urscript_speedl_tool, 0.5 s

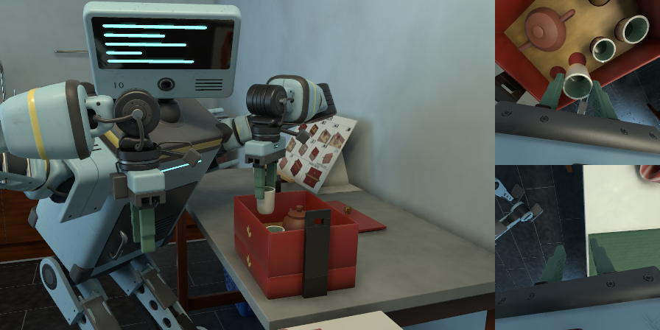R -167 288 719, 1 100 -1, 46 -1 -89, 41. L 43 296 1042, 0 100 1, -50 1 -86, 43. Base. Camera 479, 0 22 98, 100 -1 0

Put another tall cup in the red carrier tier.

speedl(in_tool([0.000, 0.000, 0.000, 0.00, 0.00, 0.00]), a=5) # right
rq_move(161) # right
speedl(in_tool([0.001, 0.000, 0.028, 0.00, 0.00, 0.00]), a=5) # left
rq_move(161) # left
set_base([0.000, 0.000, 0.000])
